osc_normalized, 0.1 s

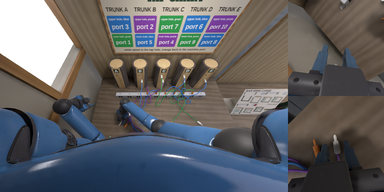R 297 202 884, -41 27 -87, 53 85 0, 36. L 373 382 1120, 49 1 -87, -74 -53 -42, 36. Base. Head 0 62. Camera 94 0 1738, 47 0 -88, 0 -100 0

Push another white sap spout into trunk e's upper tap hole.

[-0.001, 0.001, -0.027, 0.000, 0.000, 0.000, 0.24, 0.000, 0.000, 0.000, 0.000, 0.000, 0.000, 0.23, 0.000, 0.000, 0.000, 0.000, 0.000]
